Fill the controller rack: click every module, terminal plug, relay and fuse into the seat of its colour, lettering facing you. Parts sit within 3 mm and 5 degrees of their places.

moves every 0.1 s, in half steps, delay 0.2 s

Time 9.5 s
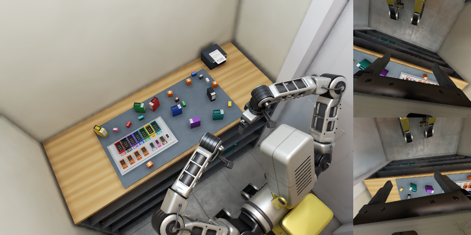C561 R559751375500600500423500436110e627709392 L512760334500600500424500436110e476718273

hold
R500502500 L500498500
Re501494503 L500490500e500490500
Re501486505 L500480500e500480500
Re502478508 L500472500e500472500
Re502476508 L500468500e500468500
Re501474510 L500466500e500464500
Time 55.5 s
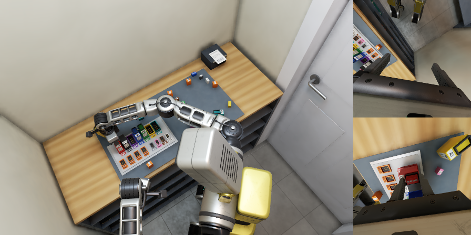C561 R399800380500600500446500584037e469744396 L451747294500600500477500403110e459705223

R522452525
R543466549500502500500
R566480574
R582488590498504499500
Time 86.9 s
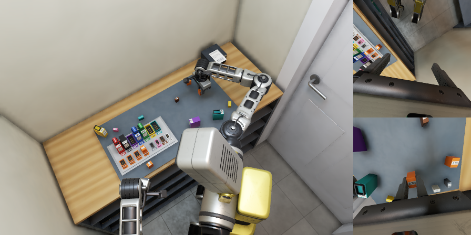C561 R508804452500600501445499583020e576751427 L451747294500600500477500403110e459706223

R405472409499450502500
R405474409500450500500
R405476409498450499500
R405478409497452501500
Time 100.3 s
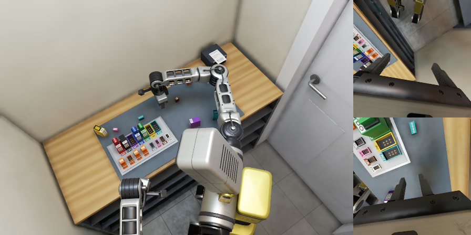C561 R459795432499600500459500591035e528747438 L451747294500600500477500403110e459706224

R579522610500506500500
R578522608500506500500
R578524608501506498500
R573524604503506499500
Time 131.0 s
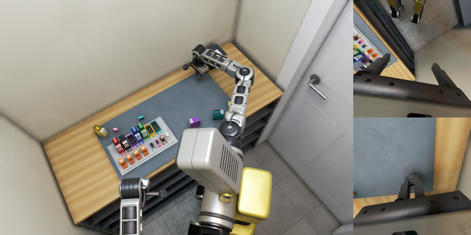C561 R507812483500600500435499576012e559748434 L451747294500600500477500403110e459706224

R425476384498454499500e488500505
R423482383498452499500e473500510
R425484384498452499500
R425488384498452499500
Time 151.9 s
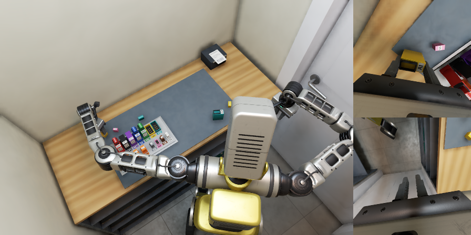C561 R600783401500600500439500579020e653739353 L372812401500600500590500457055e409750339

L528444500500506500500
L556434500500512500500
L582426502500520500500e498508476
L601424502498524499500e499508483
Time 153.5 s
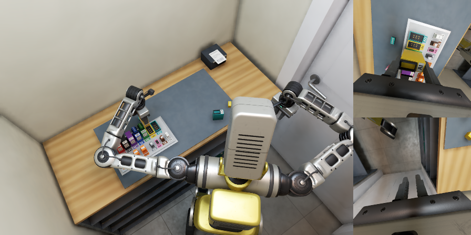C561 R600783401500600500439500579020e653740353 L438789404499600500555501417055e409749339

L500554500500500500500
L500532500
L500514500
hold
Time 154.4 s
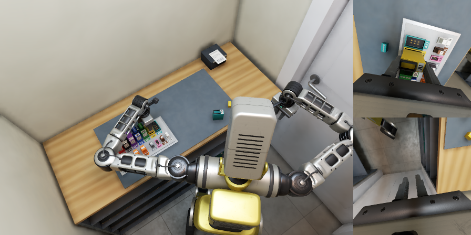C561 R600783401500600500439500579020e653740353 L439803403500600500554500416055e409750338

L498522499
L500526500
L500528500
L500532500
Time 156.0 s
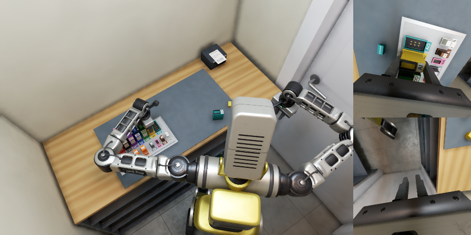C561 R600783401500600500439500579020e653740353 L439809403500600501554500416055e409750337

hold
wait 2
L500472500
L503442499
L518430501500496500500
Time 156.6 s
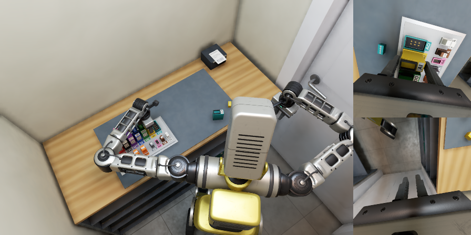C561 R600783401500600500439500579020e653740353 L439809403500600501554500416065e409750337

L540436507500488500505
L576450517500476500500
L608464522500464500500
L628478522498458499500
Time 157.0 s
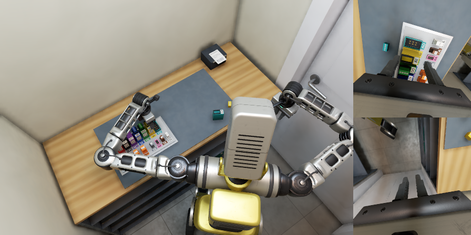C561 R600783401500600500439500579020e653740353 L443795404501600501557500418070e409749340

L635490524498456499500e546478604
L636500525500454500500e558476606
L635504526500454500500e571476604
L636510525500454500500e581480599
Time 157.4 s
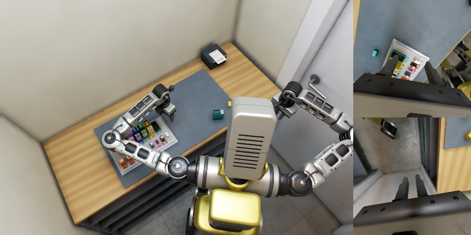C561 R600783401500600500439500579020e653740353 L472790410500600500581500441070e419744366

L636512525500454500500
L638514526501454498500
L635516526501454498500
L627518524501458498500
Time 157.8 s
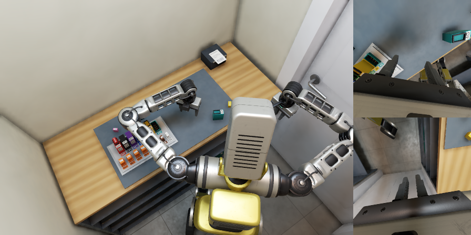C561 R600783401500600500439500579020e653740353 L497792415499600500594501467070e433741382

L615520521501462498500
L589520518501470498500
L562522513500478500500
L531522507
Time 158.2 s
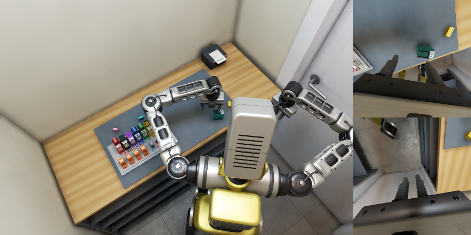C561 R600783401500600500439500579020e653740353 L527796421500600500600500500070e461741398

L510518503501496498500
L499516502
L499514502
hold
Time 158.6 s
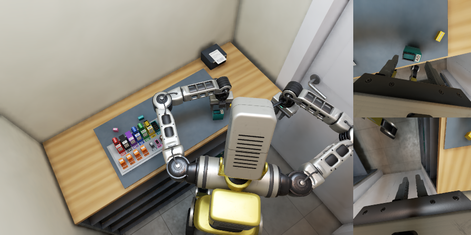C561 R600783401500600500439500579020e653740353 L533800422500600500600500508070e465743399

L500502500
hold
hold
L498514499
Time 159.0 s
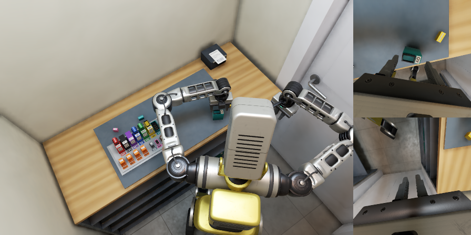C561 R600783401500600500439500579020e653740353 L533802422500600500600500508070e465744399

L499530497
L499542497
L498544499
L500534500
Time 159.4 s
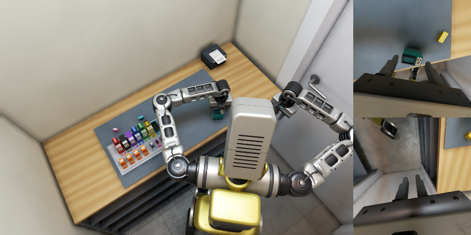C561 R600783401500600500439500579020e653740353 L533806422500600500600500508070e464745399

L500520500500500500476
L500508500
L500504500
hold
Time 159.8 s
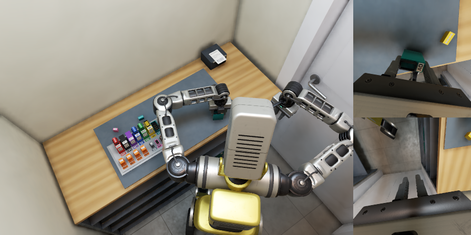C561 R600783401500600500439500579020e653740353 L533812422500600500600500508055e465749399

hold
L494476499500502500500
L480448498500508500500
L447440495500520500500e449466484
L415454487500530500500e420472471
L388468485500538500500
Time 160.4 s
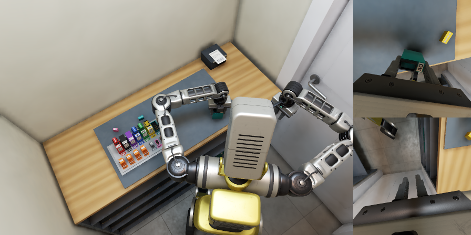C561 R600783401500600500439500579020e653740353 L531807422500600500600500505055e463746398

L376476482499544502500
L370484481499546502500
L370490481500548500500
L369496483500548500500
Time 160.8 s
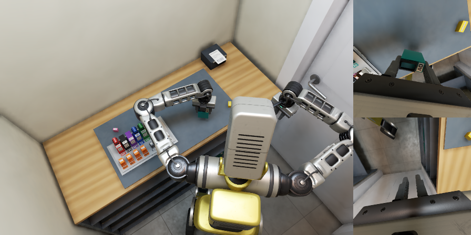C561 R600783401500600500439500579020e653740353 L509799418500600501598500478055e443743389

L369500483499548502500
L370502481499548502500
L370504481499546502500
L376506482499544502500
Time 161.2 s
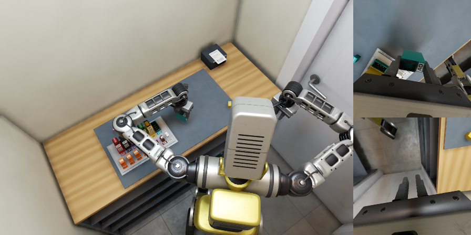C561 R600783401500600500439500579020e653740353 L481798414500600501584500446055e423745371

L388510485499540502500
L414510489500532500500
L441510493500522500500
L472510497500512500500
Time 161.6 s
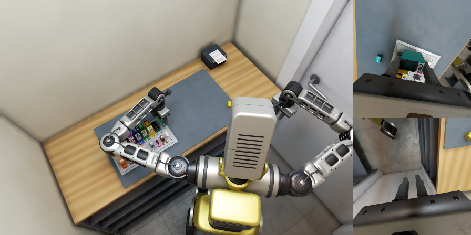C561 R600783401500600500439500579020e653740353 L455799410500600500563500422055e412748351

L491512499
L498512499499502502500
L500512500
hold
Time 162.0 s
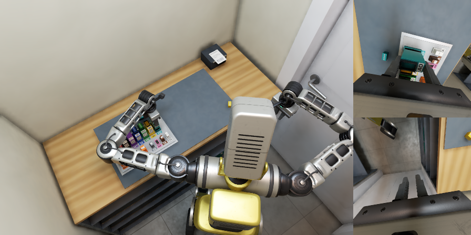C561 R600783401500600500439500579020e653740353 L447801408500600500554500416055e411749346

hold
hold
L500504500501498498500
L500508500
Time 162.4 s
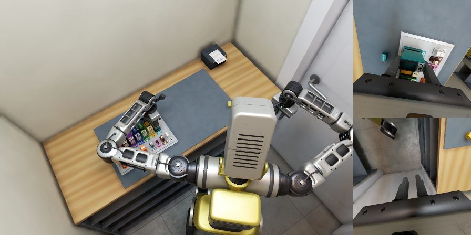C561 R600783401500600500439500579020e653740353 L447803408500600500554500416055e411749346

L499516497501500498500
L501522498
L500526500
L500530500
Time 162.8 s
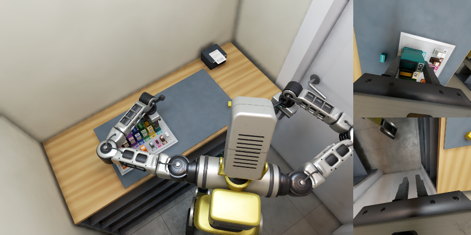C561 R600783401500600500439500579020e653740353 L446806408501600500554500416055e411749345

L500536500500500500500
L500540500
L500542500
L500532500
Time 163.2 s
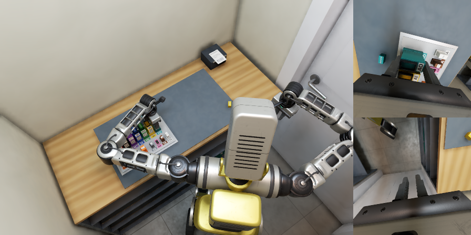C561 R600783400500600500439500579020e653740353 L447808408500600502554501416055e411749345

L500518500
L500502500
L500498500
hold
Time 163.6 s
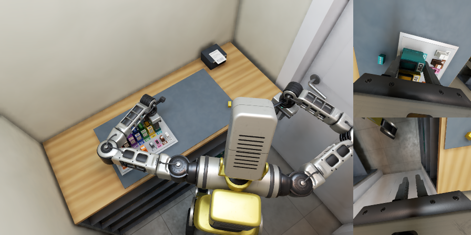C561 R600783400500600500439500579020e653740353 L447809408500600501554501416055e411749346

hold
hold
L500498500501500498510
hold
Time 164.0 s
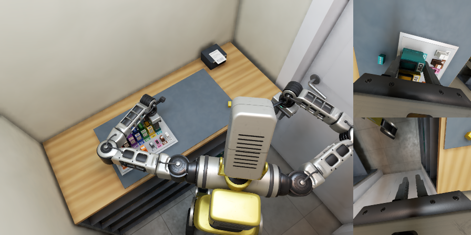C561 R600783401500600500439500579020e653740353 L447809408500600501554501416055e411749345

hold
hold
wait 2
L500482500
L500462500
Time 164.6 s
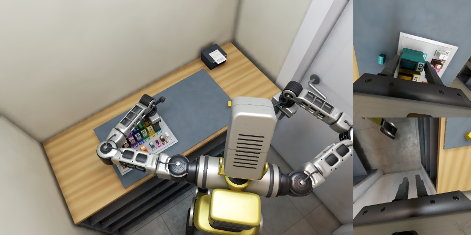C561 R600783401500600500439500579020e653740353 L447808408501600501554501416065e411749345

L502452501
L508454502499498502465
L530464508499492502500
L557474517500486500500
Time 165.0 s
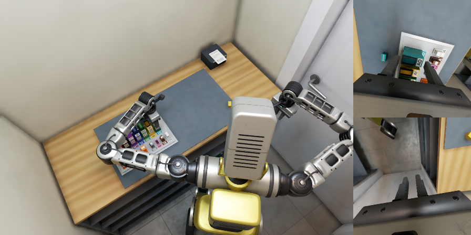C561 R600783401500600500439500579020e653740353 L447801408501600501555501416062e411748346

Re501500498 L589486527498478499500e527484572
L612494534500472500500e540478589
L624502538500470500500
L627508537500470500500
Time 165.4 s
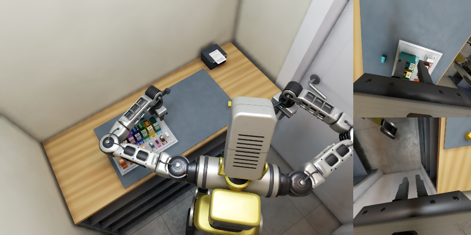C561 R600783401500600500439500579020e653740353 L458796412501600501563500422030e414747355

L625512539500468500500
L624516538500468500500
L625520536501470498500
L627520537501470498500
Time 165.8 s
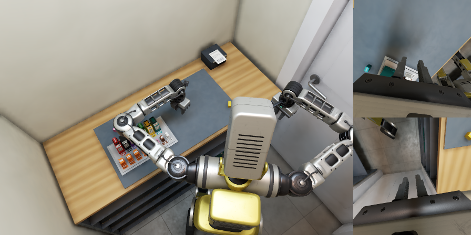C561 R600783401500600500439500579020e653740353 L485797421500600501579501438030e427744376

L627522537500468500500e609500564
L625524539500468500500e618502556
L625524539501470498500e622506544
L624524538501470498500
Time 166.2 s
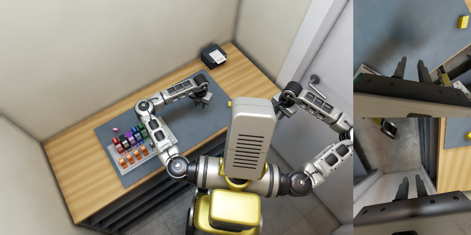C561 R600783401500600500439500579020e653740353 L511801429500600500591500458030e449744393

L616524536501470498500
L606522532501474498500
L583522525503480499500
L554522518502486501500
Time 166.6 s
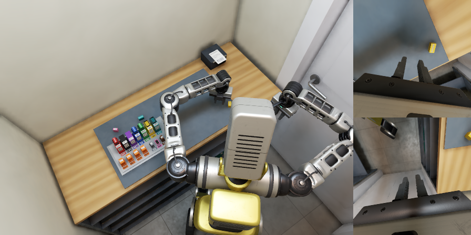C561 R600783401500600500439500579020e653740353 L538807438500600500598500479030e476747401

L526522511
L509520505501498498500
L501516503
L499512502
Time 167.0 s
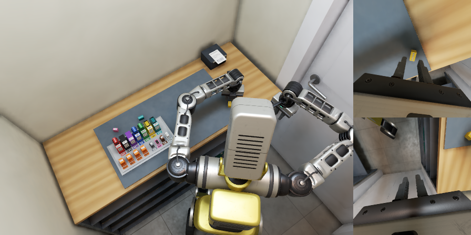C561 R600783401500600500439500579020e653740353 L551811442499600500599501490030e492750401

L500508500
hold
hold
hold
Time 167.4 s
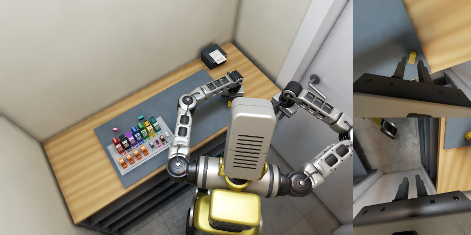C561 R600783401500600500439500579020e653740353 L551814442500600500600500490030e492751401

L499508502
L499518502
L500524500
L500524500500498500500
L500518500
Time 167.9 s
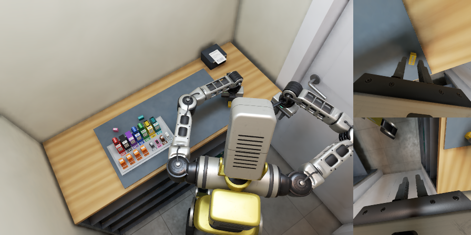C561 R600783401500600500439500579020e653740353 L551816442500600500600500490030e492752401

L500512500
hold
hold
L500500500500500500470
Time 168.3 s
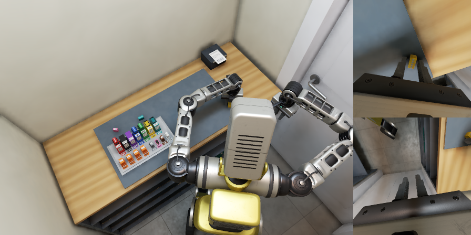C561 R600783401500600500439500579020e653740353 L551820442500600500600500491030e492755401

hold
hold
L500502500
hold
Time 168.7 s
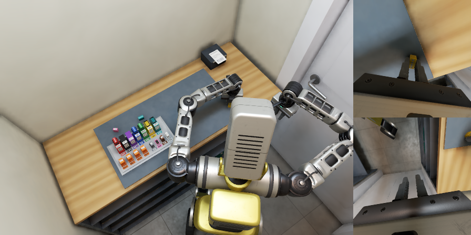C561 R600783401500600500439500579020e653740353 L551820442500600500600500491015e492755401

hold
L494472499
L481444493500498500500
L448436486500492500500
L413448474499486502500
L388458466498480499500
